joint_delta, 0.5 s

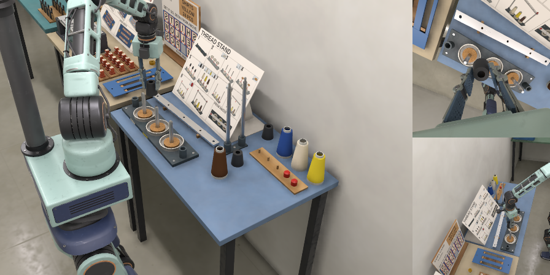R joints -68 50 -27 81 25 55 -13, 396 451 180, 0 -1 -100, 75 -67 1, 37. Torso joints 437. Base. Camera -187 -1024 1151, 38 69 -62, 87 -49 0

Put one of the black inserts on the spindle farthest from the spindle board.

R472527501445504525546490 B500500500
